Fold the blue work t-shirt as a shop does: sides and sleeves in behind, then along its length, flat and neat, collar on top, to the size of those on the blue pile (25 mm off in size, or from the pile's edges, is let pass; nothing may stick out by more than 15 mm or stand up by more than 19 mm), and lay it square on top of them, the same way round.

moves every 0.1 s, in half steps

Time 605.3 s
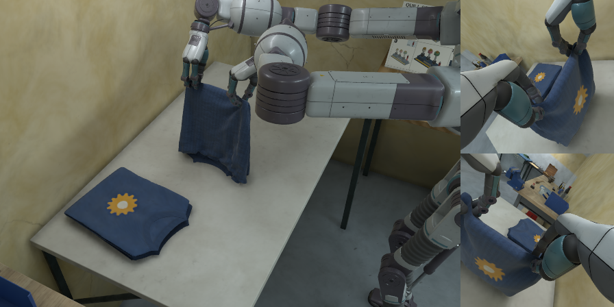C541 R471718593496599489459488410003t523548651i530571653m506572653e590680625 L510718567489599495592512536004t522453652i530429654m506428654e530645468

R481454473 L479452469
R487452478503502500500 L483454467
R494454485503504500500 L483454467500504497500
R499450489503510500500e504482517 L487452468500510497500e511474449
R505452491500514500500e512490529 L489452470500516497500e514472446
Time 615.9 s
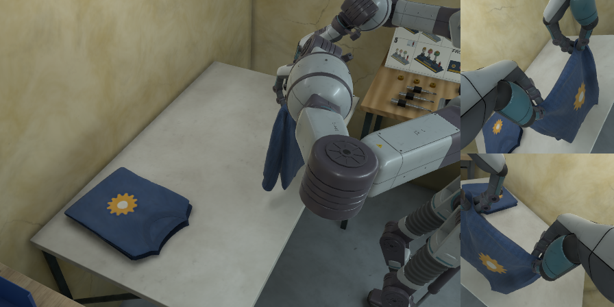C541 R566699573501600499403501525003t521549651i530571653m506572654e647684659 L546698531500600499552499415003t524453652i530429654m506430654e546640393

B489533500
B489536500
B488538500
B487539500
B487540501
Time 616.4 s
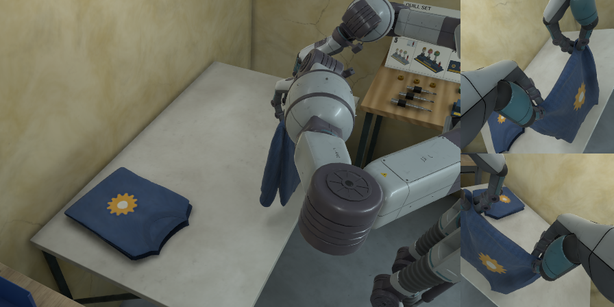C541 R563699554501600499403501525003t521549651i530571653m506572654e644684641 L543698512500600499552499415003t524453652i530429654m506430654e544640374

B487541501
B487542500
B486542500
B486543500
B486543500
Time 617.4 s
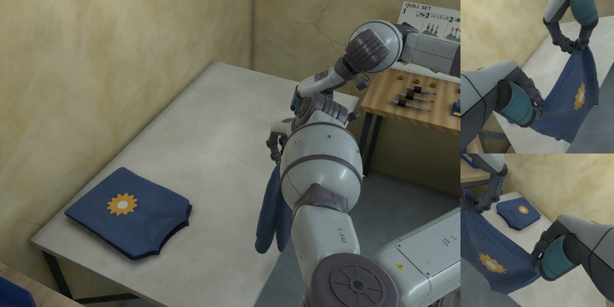C541 R557699510501600499403501525003t521549651i530571653m506572654e638684596 L537698467500600499552500415003t524453652i530429654m506430654e538640330

B486541500
B487539500
L502500501 B488538501
B488537501
B489535500
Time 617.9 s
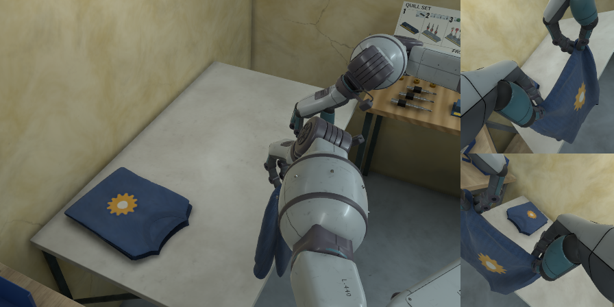C541 R554699489501600499403501524003t521549651i530571653m506572654e635684576 L534698447500600499553500415003t524453652i530429654m506430654e535640309

B489533500
B490531500
B491529500
B492527500
B492524500
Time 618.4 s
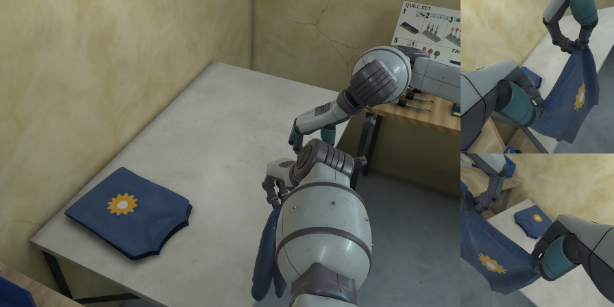C541 R552699473501600499403501524003t521549651i530571653m506572654e633684560 L532698431500600500552500415003t524453652i530429654m506430654e533640293

B493521500
B494518500
B495516500
B496513500
B497510500
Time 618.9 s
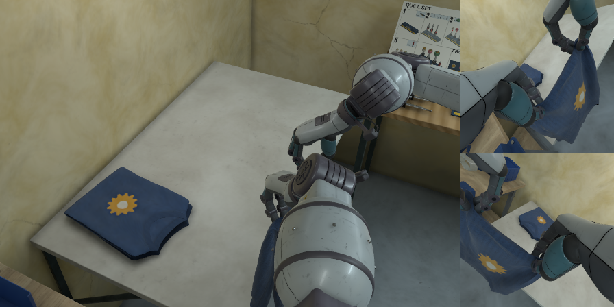C541 R551699464501600499403501524003t521549651i530571653m506572654e632684551 L531698421500600500552500415003t524453652i530429654m506430654e532640284

B497507500
B498504500
hold
hold
hold
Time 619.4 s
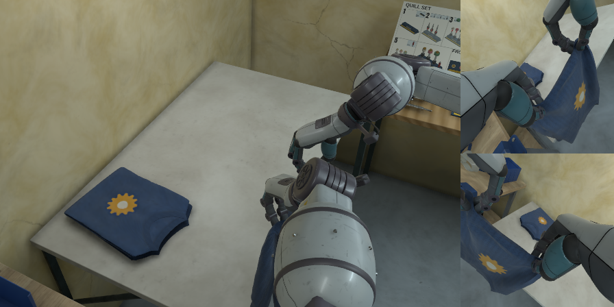C541 R551699462501600499403501524003t521549651i530571653m506572654e631684548 L531698419500600500552500415003t524453652i530429654m506430654e532640282

hold
hold
hold
hold
hold
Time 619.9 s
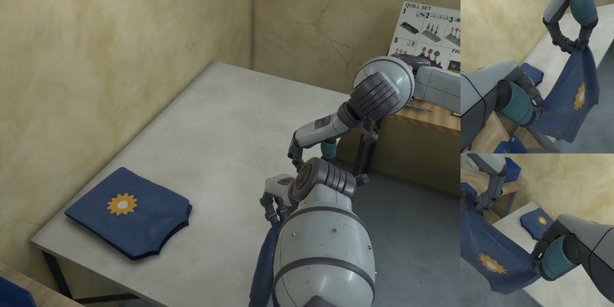C541 R550699462501600499403501524003t521549651i530571653m506572654e631684549 L530698419500600499552500415003t524453652i530429654m506430654e532640282

hold
hold
hold
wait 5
R502506501 L502506501
R502512501 L502512501
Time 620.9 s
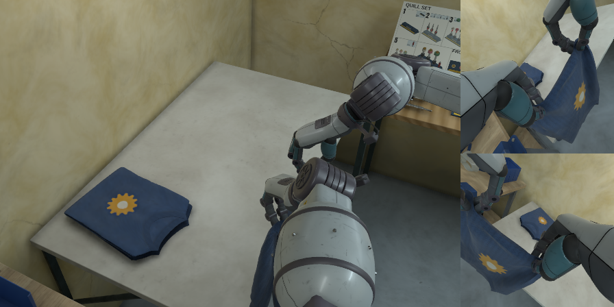C541 R550699462501600499403501524003t521549651i530571653m506572654e632685549 L530699420500600499553500415003t524453652i530429654m506430654e532640282

R504522501 L503522503
R506528502 L505528504
R507536504 L507538504
R509542505 L507542504
R509544505 L507546504
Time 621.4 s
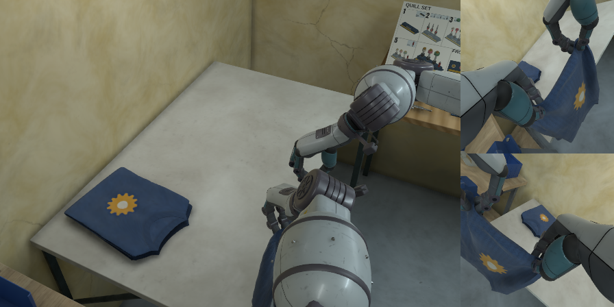C541 R552708462501600499403501524003t521549651i530571653m506572654e636689549 L532708420500600499553499415003t524453652i530429654m506430654e530644283

R507544504502500501500 L505544504
R505544504 L505546504e495516506
R505546504 L505546504e495516506
R505546504499502502500 L503546505e493518505
R505546504 L502546504e493522505
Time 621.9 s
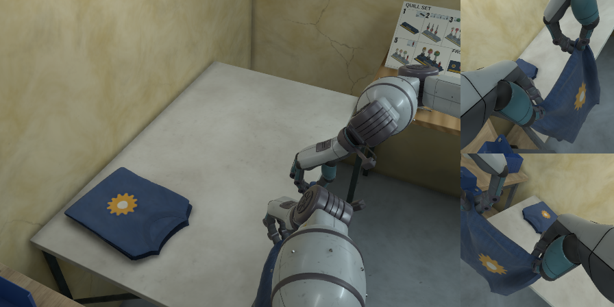C541 R553719463500600500403500525003t521549651i530571653m506572654e642694549 L533719422500600500552499415003t524453652i530429654m506430654e529648285

R502546504 L502548504e493522505
R500544503 L500546503502500501500e496522505
R500546503 L500546503e496522505
R502548504 L502546501
R502546504 L502546501
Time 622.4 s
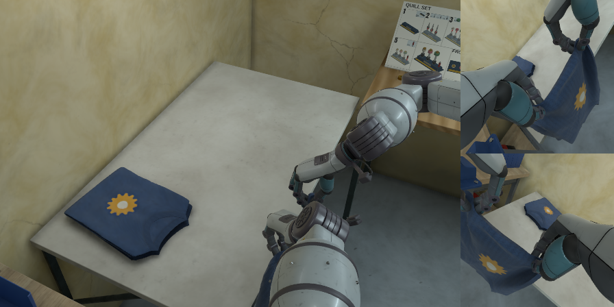C541 R554731464500600500403500525003t521549651i530571653m506572654e647699549 L533731422500600500552500415003t524453652i530429654m506430654e527654287

R502546504e517512499 L500546503
R500546503 L500546503
R500546503 L500546503
R499546502 L500546503
R499546502 L499546502e496518507
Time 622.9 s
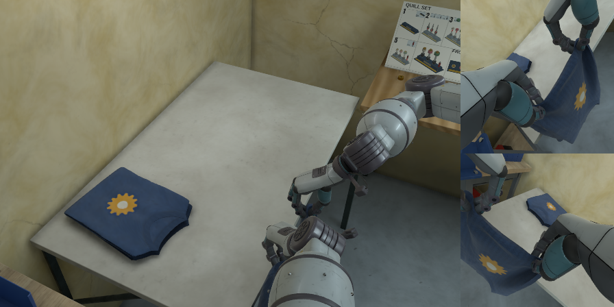C541 R554743465500600500403500525003t521549651i530571653m506572654e651703548 L533743423500600500552500415003t524453652i530429654m506430654e526661289

R499546502 L499546502
R499546502 L497546500
R497548503 L496548502
R495548503 L495548503
R492548504e507512495 L492548504
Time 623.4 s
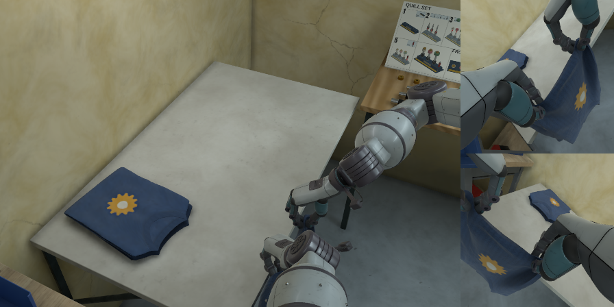C541 R553754465500600500403500525003t521549651i530571653m506572654e655708547 L532753424500600500553500415003t524453652i530429654m506430654e526666291

R489546504 L491548505
R488544505 L488546505
R486544507 L486544507e496516515
R485540508 L484538507500502500500
R481534510500500500500 L482534509498502499500
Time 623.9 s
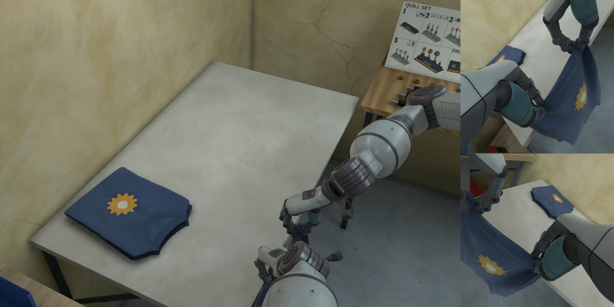C541 R549765467500600500403500525003t521549651i530571653m506572654e656711545 L529765425500600500552500414003t524453652i530429654m506430654e525671294

R477534512500500497500 L478534510497500497500
R470530514498500496500 L470530514
R465528517500500494500 L462526518497500497500
R460524519 L459524521496500499500
R460520519498500496500e474498497 L459520521496500499500e483494536
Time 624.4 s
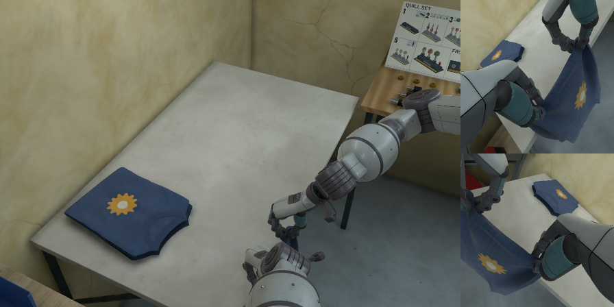C541 R541773471504600499403504525003t521549651i530571653m506572654e652714543 L521773429502600497552496415003t524453652i530429654m506430654e523673300

R461516522498500496500e474494497 L462518520497500497500
R459512521498500496500e473496495 L460512519497500497500
R460510519500500497500e475498492 L459510521497500497500
R465510517500500497500 L462508518496500499500
R467506517 L469506515
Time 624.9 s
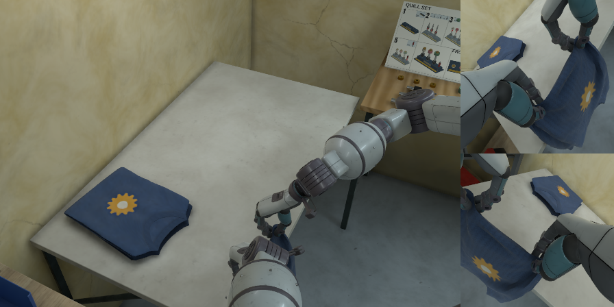C541 R532776476508600498403508525003t521549651i530571653m506572654e646713542 L511776434504600493552492415003t524453652i530429654m506430654e519671309

R474502512498500499500 L477504512
R484502507 L484504507498500499500
hold
R499500502
R500500500 L500500500
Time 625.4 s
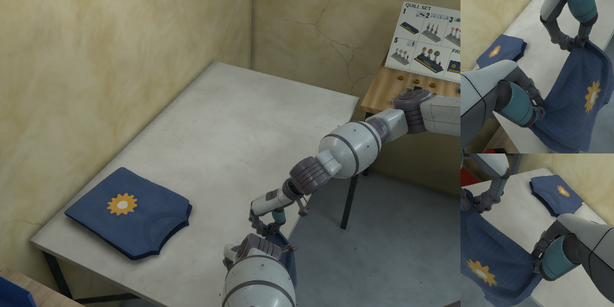C541 R529776477508600497404509525003t521548651i530571653m506572654e643713541 L509776435505600493552491415003t524453652i530429654m506430654e518671311

hold
hold
hold
hold
hold
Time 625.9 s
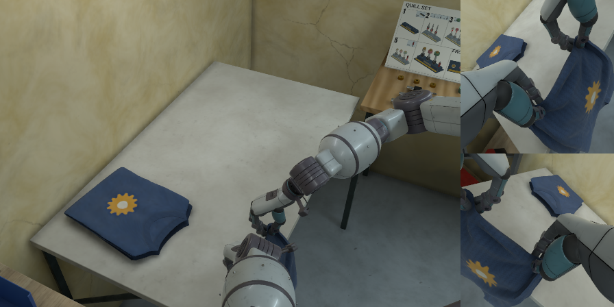C541 R529776477508600497404509525003t521548651i530571653m506572654e643713541 L508776435505600493552491415003t524453652i530429654m506430654e518671311

hold
hold
hold
hold
hold
hold
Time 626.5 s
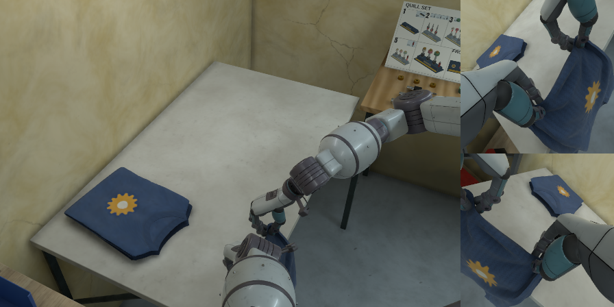C541 R529776477508600497404509525003t521548651i530571653m506572654e643713541 L508776435505600493552491415003t524453652i530429654m506430654e518671311

hold
hold
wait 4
B501500500
B502500500
B503500500
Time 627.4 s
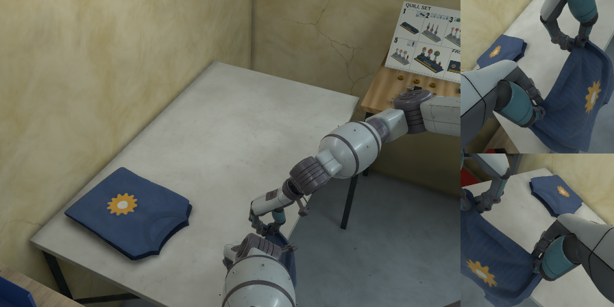C541 R529776477508600497403509525003t521548651i530571653m506572654e643713541 L508776435505600493552491415003t524453652i530429654m506430654e518671312

R499500502 B504500500
B505500500
B506500500
B506500500
B507500500
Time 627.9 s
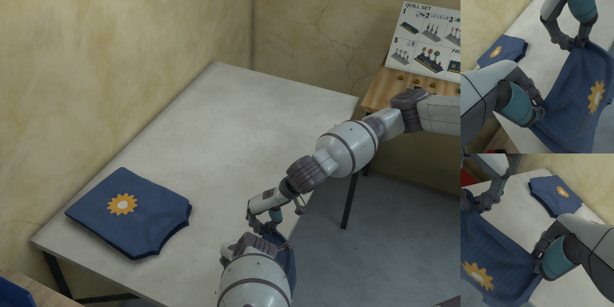C541 R526776478508600497404509525003t521549651i530571653m506572654e641713542 L506776437505600493552491415003t524453652i530429654m506430654e515671313

B507500500
B508500500
B509500500
B510500500
B511500500
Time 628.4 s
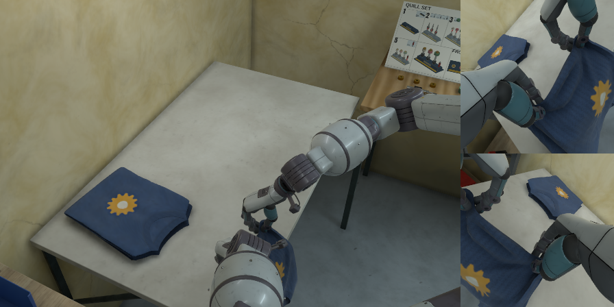C541 R523776480508600497404509525003t521548651i530571653m506572654e637713544 L502776438505600493552491415003t524453652i530429654m506430654e512671314

B512500500
B512499500
B513499500
B513500500
B514500500
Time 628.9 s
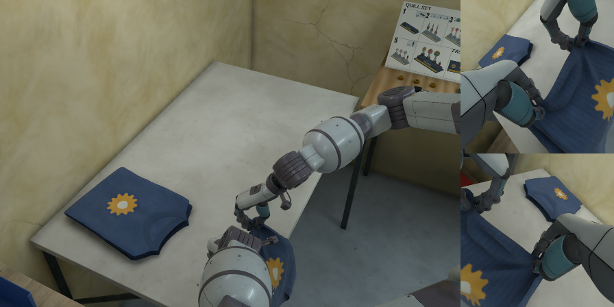C541 R517776483508600497403509525003t521548651i530571653m506572654e632713547 L497776441505600493552491415003t524453652i530429654m506430654e506671317

B514500500
B515500500
B516500500
B516500500
B517500500
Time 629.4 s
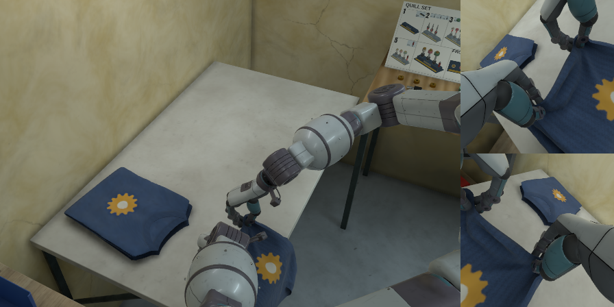C541 R510776486508600497404509525003t521548651i530571653m506572653e625713550 L490776445505600493552491415003t524453652i530429654m506430654e499671321

B517500500
B517499500
B517499500
B518500500
B519500500
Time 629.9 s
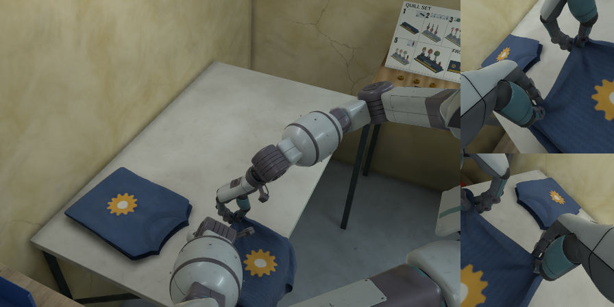C541 R503776490508600497404509525003t521548651i530571653m506572653e617713554 L482776448505600493552491415003t524453652i530429654m506430654e492671325

B519500500
B519500500
B519500499
B519500499
B519500500
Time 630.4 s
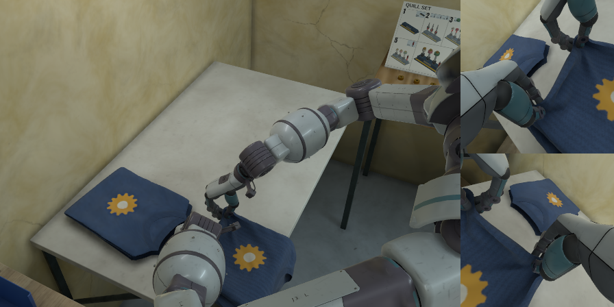C541 R494776495508600497404509525003t521548651i530571653m506572653e609713558 L474776453505600493552491415003t524453652i530429654m506430654e483671329

B519500500
B519499500
B519499500
B519500500
B519500500
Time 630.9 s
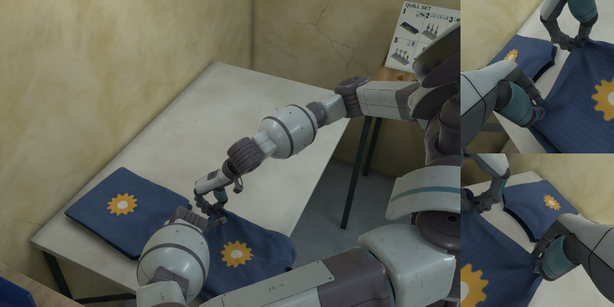C541 R486776499508600497404509525003t521548651i530571653m506572653e600713562 L465776457505600493552491415003t524453652i530429654m506430654e475671333

B519500500
B518500500
B518500500
B518500500
B518499500
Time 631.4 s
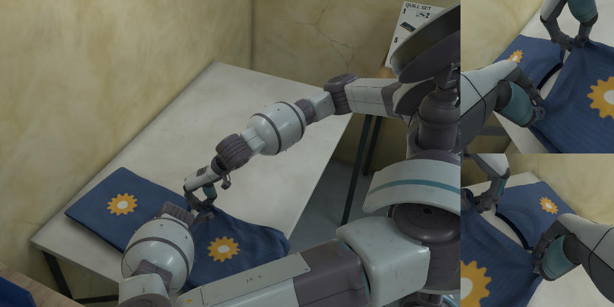C541 R477776503508600497404509525003t521548651i530571653m506572653e592713567 L457776461505600493552491415003t524453652i530429654m506430654e466671337

B518499500
B517500500
B517500500
B517500500
B516500500
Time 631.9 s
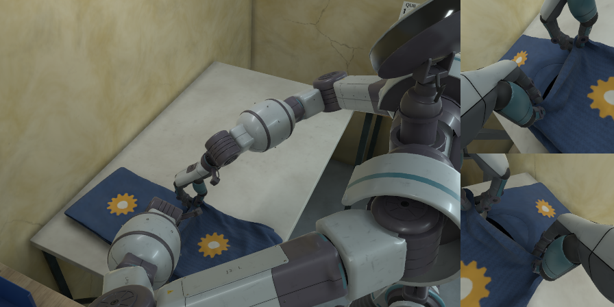C541 R470776507508600497404509525003t521548651i530571653m506572653e584713570 L449776465505600493552491415003t524453652i530429654m506430654e459671341

B515500500
B515500500
B515500500
B514500500
B513500500
